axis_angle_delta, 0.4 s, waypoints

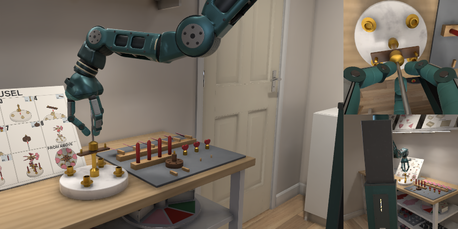R 572 -179 966, -15 -5 -99, -97 -17 15, 15, tips 0 -16 152, 13 8 152, -14 8 153. Base. Camera 352 635 1162, 0 -98 -18, -100 0 0

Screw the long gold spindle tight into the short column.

position: 0.1 0.2 0.2; rotation: -0.02 0.06 1.00 48.3; gripper: 1.5; thumb: 0.0 -0.1 0.1; index: 0.0 0.0 0.0; middle: 0.0 -0.1 0.0
base: 0.0 0.0 0.0
